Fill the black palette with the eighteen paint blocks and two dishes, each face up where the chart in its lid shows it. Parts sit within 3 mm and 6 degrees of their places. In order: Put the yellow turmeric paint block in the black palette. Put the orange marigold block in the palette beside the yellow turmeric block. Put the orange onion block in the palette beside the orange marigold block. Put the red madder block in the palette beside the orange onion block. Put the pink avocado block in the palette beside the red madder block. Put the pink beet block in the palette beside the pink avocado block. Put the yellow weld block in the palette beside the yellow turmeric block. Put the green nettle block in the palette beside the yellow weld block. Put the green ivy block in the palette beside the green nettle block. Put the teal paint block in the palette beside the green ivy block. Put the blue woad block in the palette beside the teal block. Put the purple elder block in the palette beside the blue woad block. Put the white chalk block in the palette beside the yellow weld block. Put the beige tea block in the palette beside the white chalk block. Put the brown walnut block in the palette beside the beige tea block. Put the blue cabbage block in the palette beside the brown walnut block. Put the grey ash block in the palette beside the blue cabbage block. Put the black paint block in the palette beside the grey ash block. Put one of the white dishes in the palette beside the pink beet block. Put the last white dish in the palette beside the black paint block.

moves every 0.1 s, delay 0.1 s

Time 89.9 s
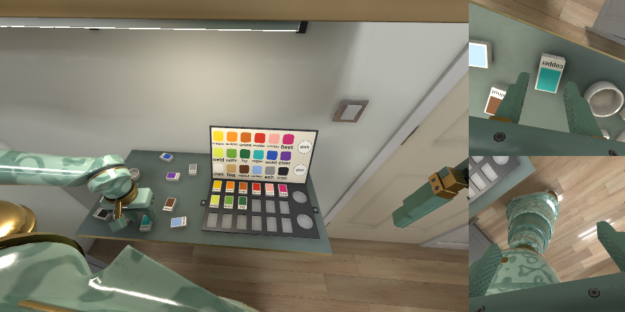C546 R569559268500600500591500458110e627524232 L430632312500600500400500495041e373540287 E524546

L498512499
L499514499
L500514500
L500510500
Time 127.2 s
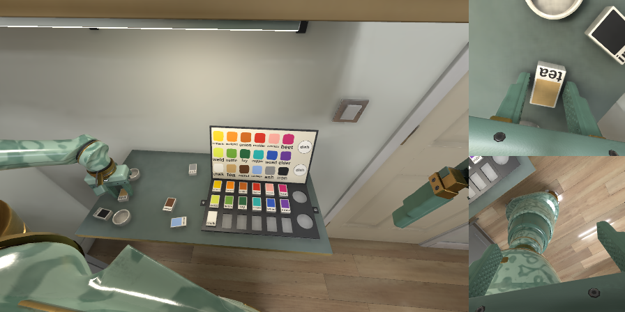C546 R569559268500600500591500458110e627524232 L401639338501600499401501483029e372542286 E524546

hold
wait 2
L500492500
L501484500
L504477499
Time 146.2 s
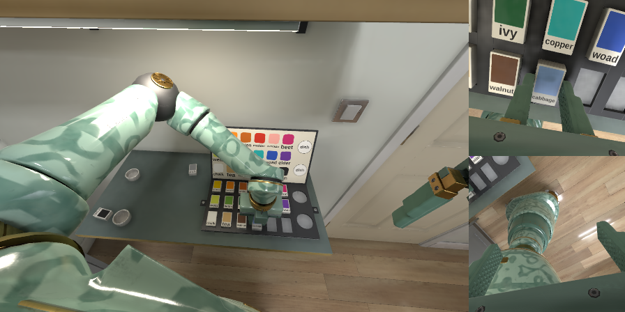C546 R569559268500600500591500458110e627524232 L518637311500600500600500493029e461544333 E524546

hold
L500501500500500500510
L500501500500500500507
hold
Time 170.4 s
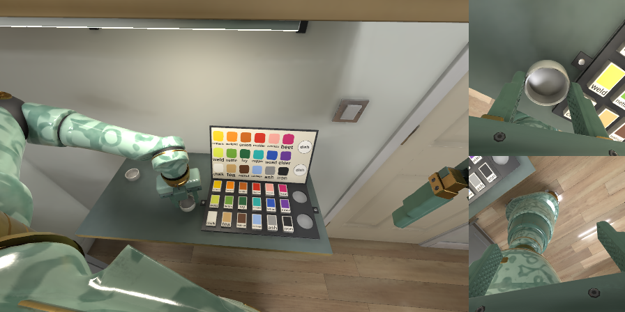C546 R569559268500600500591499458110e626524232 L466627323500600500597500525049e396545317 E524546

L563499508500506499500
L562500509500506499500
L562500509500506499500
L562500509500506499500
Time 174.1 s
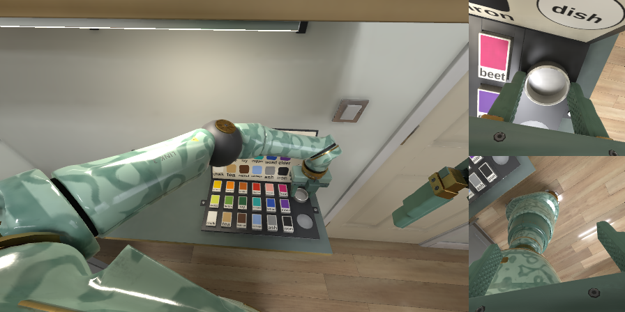C546 R569559268500600500591500458110e627524232 L559636334501600499600499493049e493559315 E524546

L500500499500500500507
hold
L499500500
L499498500
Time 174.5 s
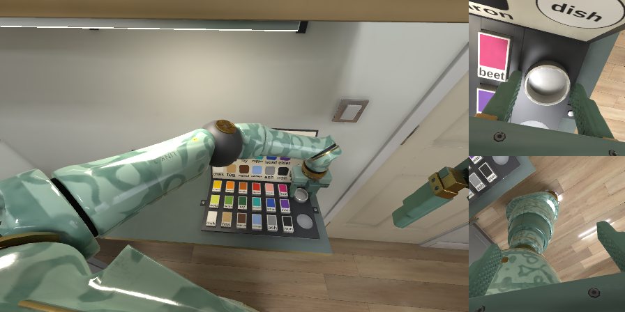C546 R569559268500600500591500458110e626524232 L559636334501600500600499493056e493559315 E524546

L500493500
L499486500
L492479501500499500500
L482477503500497500505
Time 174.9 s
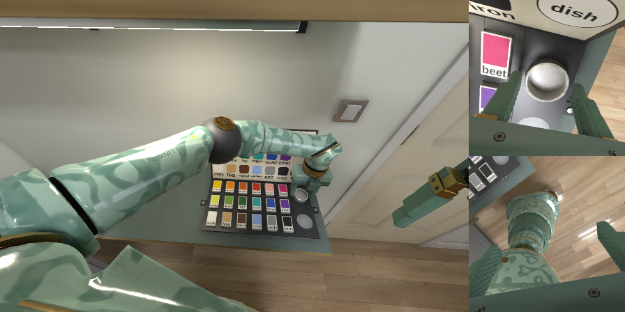C546 R569559268500600500591500458110e626524232 L559633334501600500600499493056e492557316 E524546

L467483505500495500500
L454492507500493500500e451493527
L444497509499492500500
L438499509499491500500
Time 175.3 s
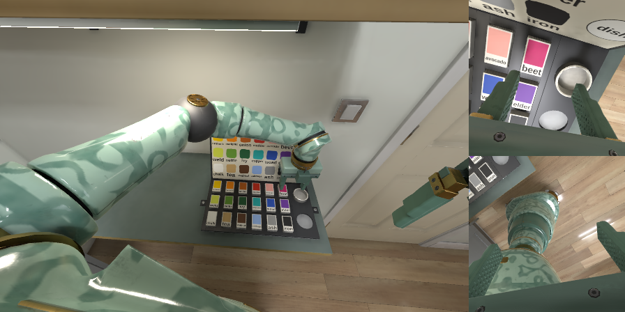C546 R569559268500600500591500458110e626524232 L547626336501600501600499500061e477551327 E524546

L435499509499491500500
L434500509500491501500
L435500509500491501500
L435500509499491501500
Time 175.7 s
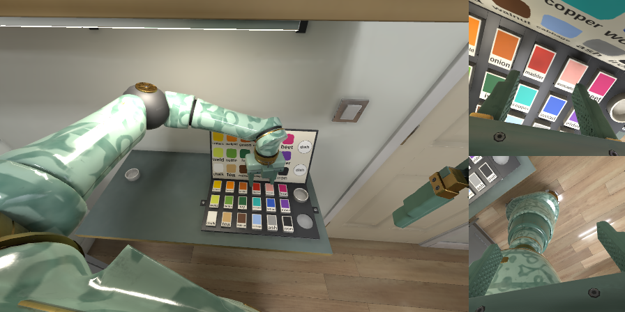C546 R569559268500600500591500458110e627524232 L521626340501600500599498512061e451549334 E524546

L435500509499491501500
L435500510500491501500
L436500510500491501500
L435500510500491501500
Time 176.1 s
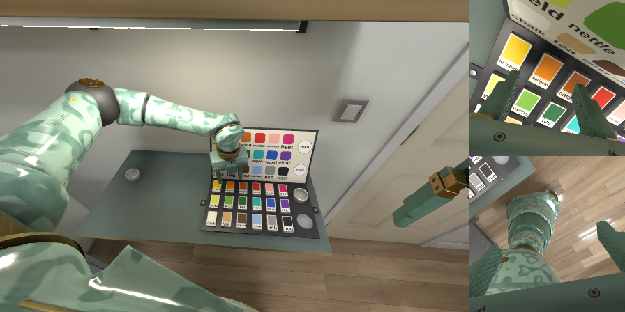C546 R569559268500600500591500458110e627524232 L494626345501600500597499525061e426547332 E524546

L435500510499492500500
L435500509499492500500
L436500509500491501500
L437500510500491501500
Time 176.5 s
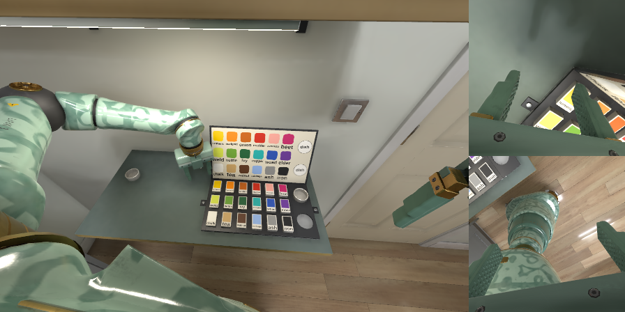C546 R569559268500600500591500458110e627524232 L466626349502600500593499537061e403545323 E524546

L436500510500491501500
L437499510500492501500
L437499510500492501500
L437500510500491501500
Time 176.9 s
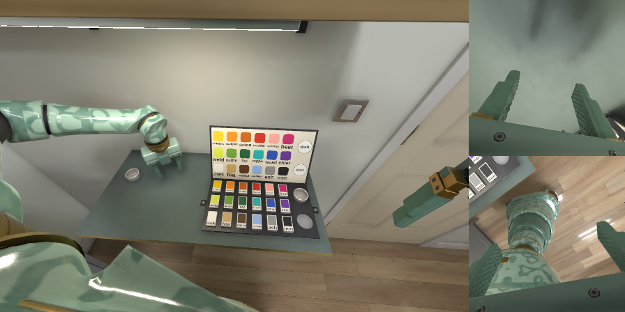C546 R569559268500600500591500458110e627524232 L439626354501600500587499549061e388544310 E524546

L437501509500491501500
L438502509500491501500
L447505508500492501500
L458509506500493501500
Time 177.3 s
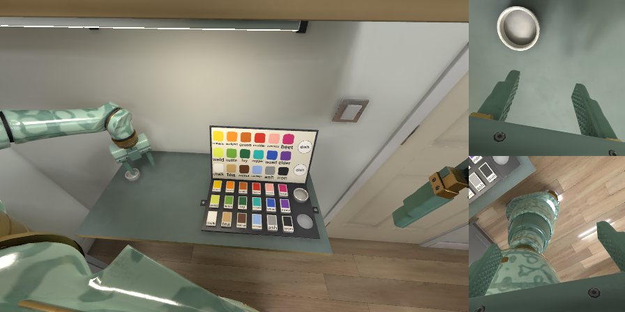C546 R569559268500600500591500458110e627524232 L413627358501600500580499560061e380544300 E524546

L475509504500496501500
L487507502500498501500
L496504501
hold
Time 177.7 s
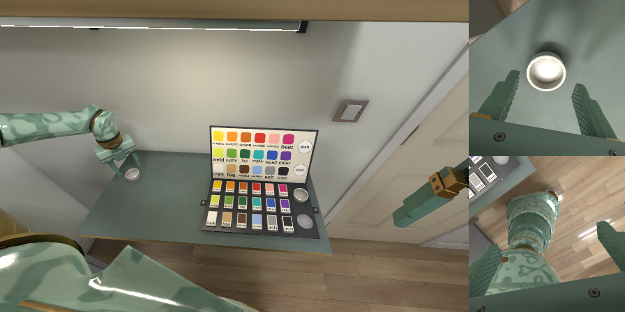C546 R569559268500600500591500458110e627524232 L400630361501600500576500565061e379544299 E524546

hold
L500499499
L500500500
L500506500
L501512500500499500500
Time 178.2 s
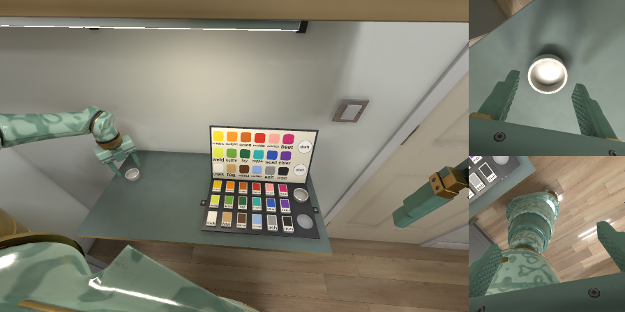C546 R569559268500600500591500458110e627524232 L400631361500600500576500565061e379544299 E524546

L501515499
L500513499
L500508499
L500504500
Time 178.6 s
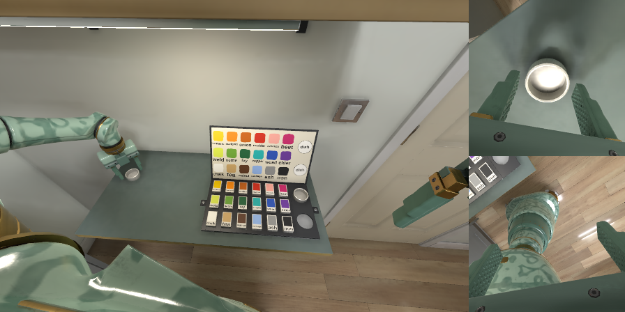C546 R569559268500600500591500458110e627524232 L400636360500600500575500566061e380545301 E524546

hold
hold
hold
L500499499501500500460
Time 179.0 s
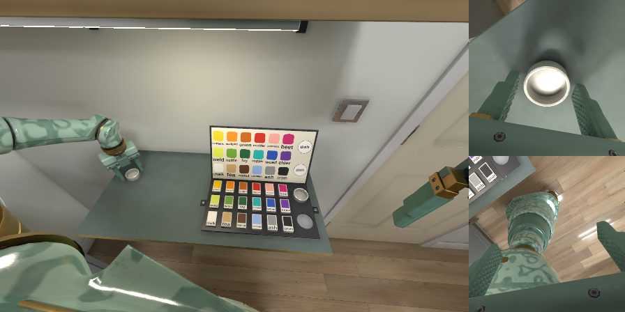C546 R569559268500600500591500458110e627524232 L400638361500600500575500566061e381546301 E524546

L500499500501500500460
L500499500500500500460
L501500500500500500490
L501500499500500500490
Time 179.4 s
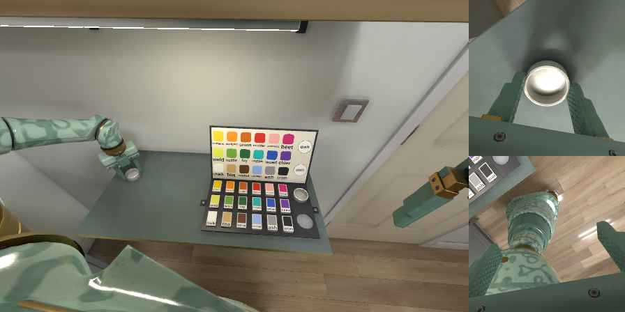C546 R569559268500600500591500458110e627524232 L400637361500600500575500566050e381546301 E524546

L500500499500500500490
hold
hold
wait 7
L500493500
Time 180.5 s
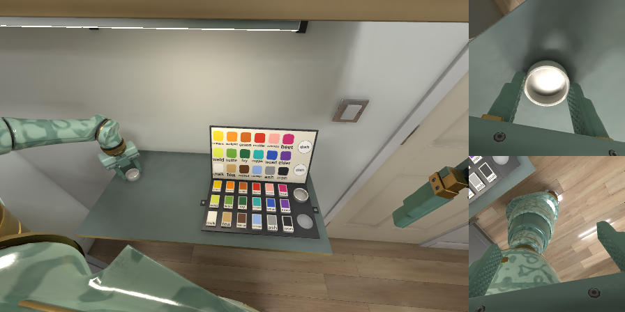C546 R569559268500600500591500458110e627524232 L400637361500600501575500566050e380546301 E524546

L501485499
L505477499500501500500
L511474497500502500500
L524480493500504500500
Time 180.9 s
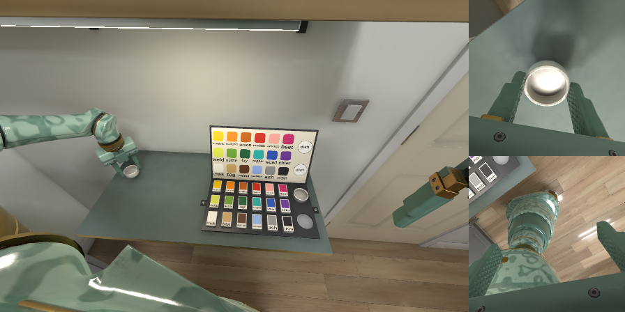C546 R569559268500600500591500458110e627524232 L402631360500600501576500565050e379544299 E524546

L537489489500507500500
L551496485499508500500
L561498482499509500500
L566499480500509499500e515499522
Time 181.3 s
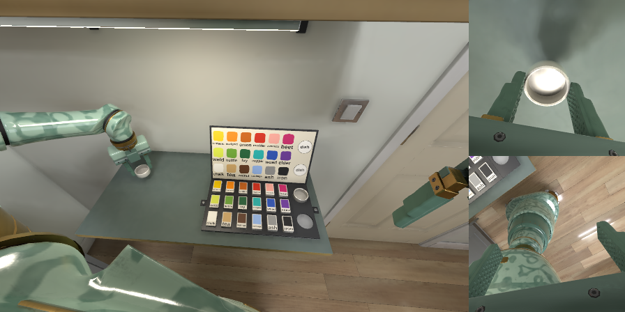C546 R569559268500600500591499458110e627524232 L419626355500600500582500557050e379544299 E524546

L566499480500509499500
L566499480500509499500
L566501479499509499500
L566500480500509499500
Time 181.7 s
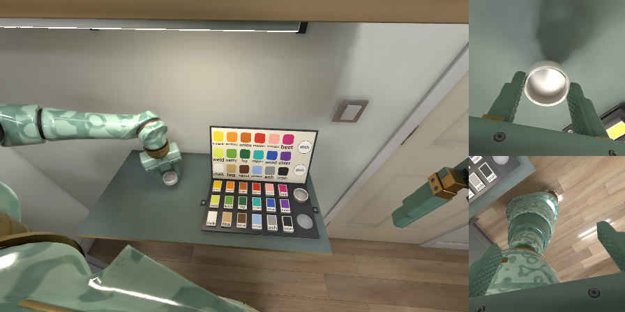C546 R569559268500600500591499458110e627525232 L447627346500600500589500546050e388544310 E524546

L566499480500509499500
L566499480500509499500e548502533
L566499480500509499500e554502531
L566499480500509500500e555506526
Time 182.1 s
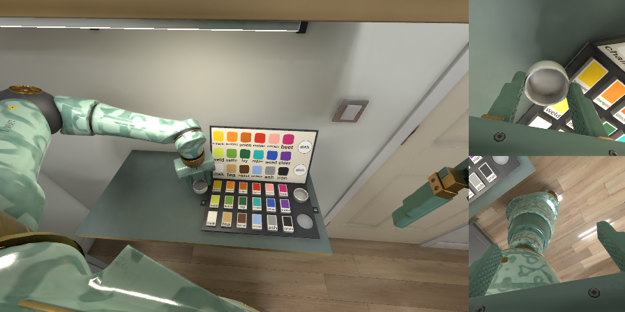C546 R569559268501600500591499458110e627524232 L475626338500600501594500534050e405546324 E524546

L565500481500509499500e559508521
L565500480500509499500
L564499481500509499500
L566499480500509499500
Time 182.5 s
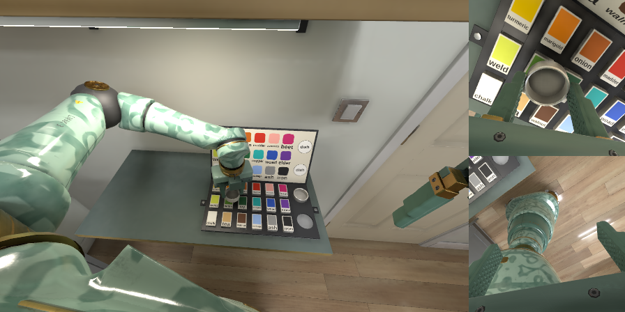C546 R569559268500600500591499458110e627524232 L502626329500600501598500521050e430548333 E524546

L565500481500509499500
L566500481500509499500
L564500482500509499500
L564499482500509499500
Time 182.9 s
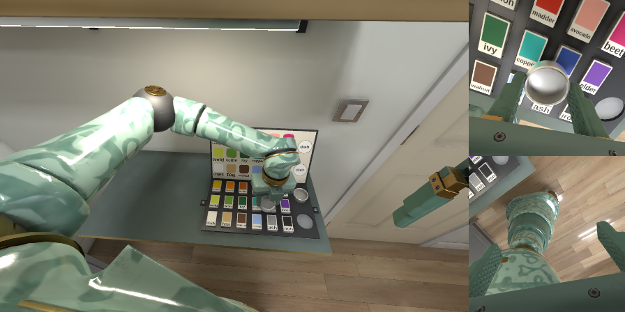C546 R569559268500600500591499458110e626524232 L530626320500600500600500508050e458551333 E524546

L560499483500509499500
L550501486501508499500
L536504491501506499500
L521510495500504499500
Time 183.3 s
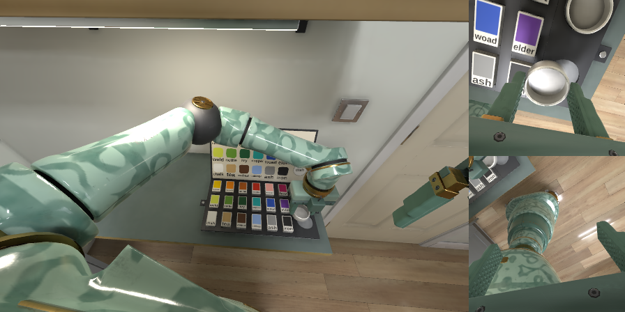C546 R569559268500600500591500458110e626524232 L553627313500600500600500496050e482552324 E524546

L509515499
L502515501
L499511501
L499506501
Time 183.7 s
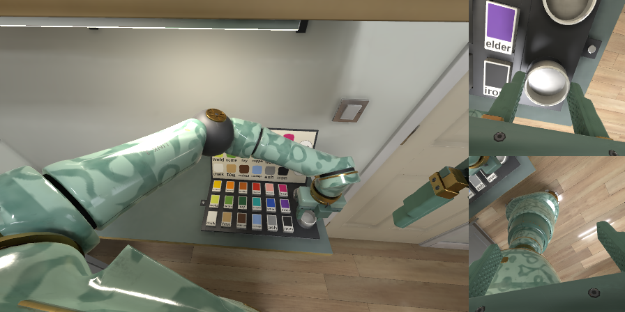C546 R569559268500600500591500458110e626524232 L558632312501600500600499493050e489556319 E524546

hold
hold
hold
L500500499501501500500
L500502498e501505498
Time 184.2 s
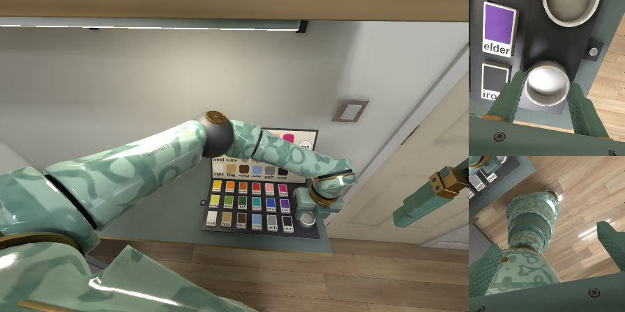C546 R569559268500600500591500458110e626524232 L557634312501600500600499493050e488557319 E524546

L500504498
L500504499
L500504499
L500503500
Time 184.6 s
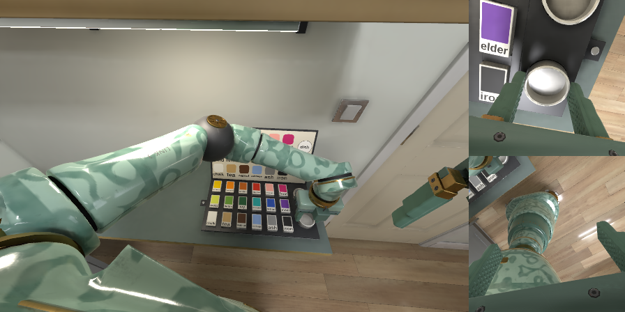C546 R569559268500600500591500458110e627525232 L558636311501600501600500493050e489559318 E524546

hold
hold
L499501500500500501510
L499501500500500501507
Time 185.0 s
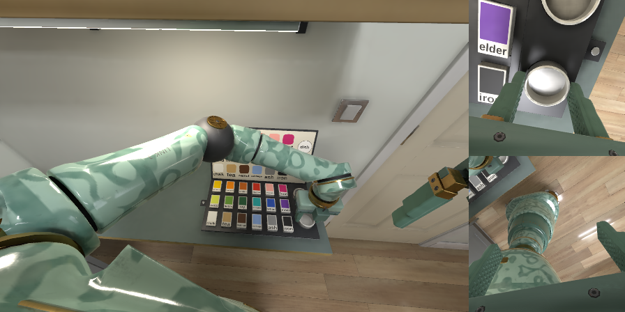C546 R569559268500600500591500458110e627525232 L558636312501600501600499492050e489559318 E524546

hold
hold
L500498500
L500494500
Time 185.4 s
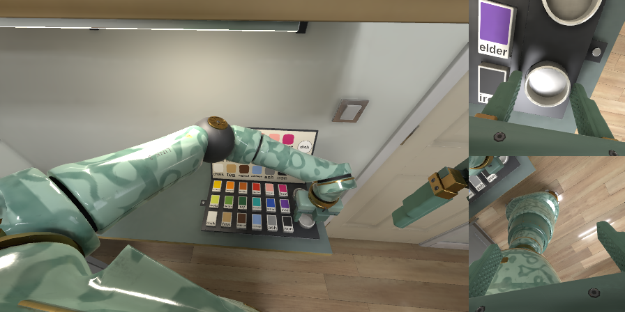C546 R569559268500600500591500458110e627525232 L558636312500600500600500493057e489559318 E524546

L499487499
L498480497
L496473493500500500524
L494468489
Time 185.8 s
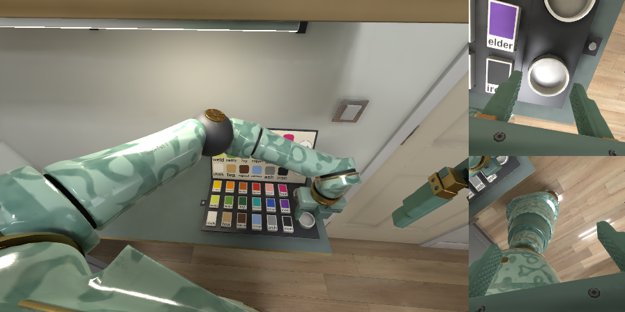C546 R569559268500600500591500458110e626524232 L557630311500600501600500492057e488556319 E524546

L493467486
L493470485
L493476487
L495484491
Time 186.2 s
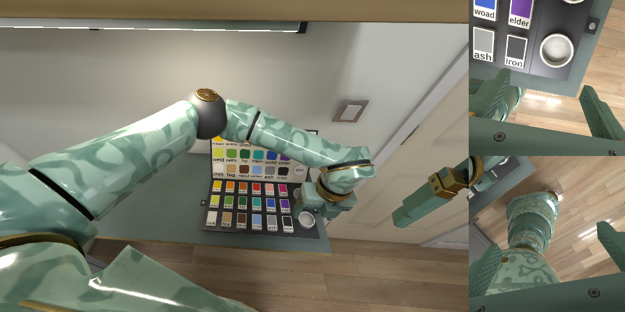C546 R569559268500600500591500458110e627525232 L554617305500600501600500492081e486547322 E524546

L497492495
hold
L500499499
hold
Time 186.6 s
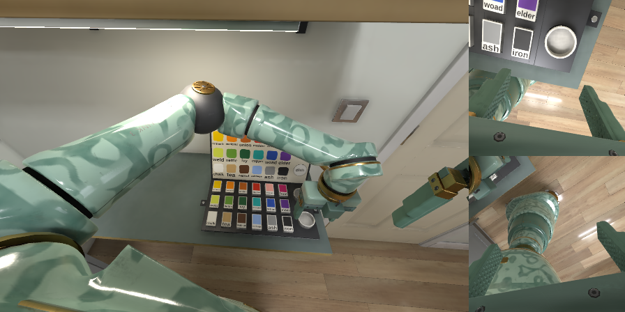C546 R569559268500600500591500458110e627525232 L553614303500600501600500492081e485544323 E524546

hold
hold
hold
hold
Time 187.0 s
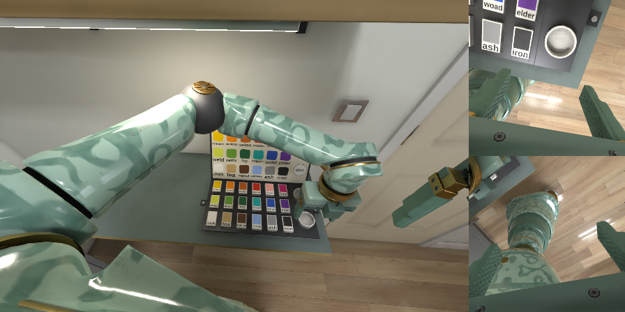C546 R569559268500600500591500458110e626524232 L553614303500600501600500492081e485544323 E524546

hold
hold
hold
hold
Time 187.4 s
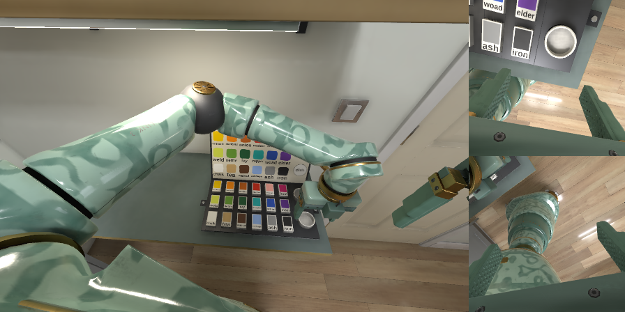C546 R569559268500600500591500458110e626524232 L553614303500600501600500492081e485544323 E524546

done
